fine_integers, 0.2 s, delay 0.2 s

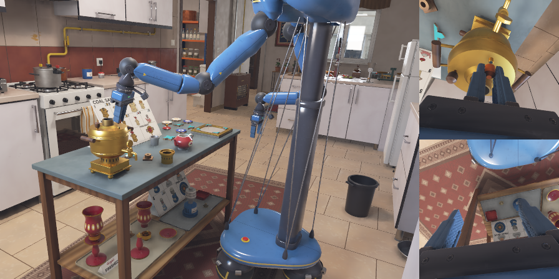R 208 -188 801, 5 0 -100, 0 100 0, 94. L 490 664 1006, 25 6 -97, -23 97 0, 17. Base. Camera -482 1566 1330, 48 -82 -30, -86 -52 5
20808,-18793,80071,10,30885,-37,9400,48990,66432,100584,-3395,28617,396,1696,0,0,0

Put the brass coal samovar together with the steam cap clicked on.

20806,-18777,80076,9,30869,-63,9400,48961,66532,100054,-3403,28618,392,836,-4,-1,1
